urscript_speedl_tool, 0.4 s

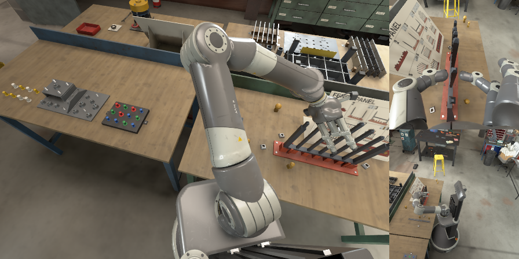R 586 602 389, 74 62 -24, -28 -3 -96, 23, tips 0 -25 158, 30 105 171, 0 21 160, -30 105 171. Base. Head -10 58. Camera 889, 0 85 53, 100 0 0

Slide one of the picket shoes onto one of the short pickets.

speedl(in_tool([0.061, -0.002, -0.155, 0.11, 0.19, -0.56]), a=5)
rq_move(193)
set_thumb([0.000, -0.008, 0.000])
set_index([0.000, 0.024, -0.018])
set_middle([0.000, 0.014, 0.000])
set_ring([0.000, 0.029, -0.024])
set_base([0.000, 0.000, 0.000])
set_head([0.00, 0.00])
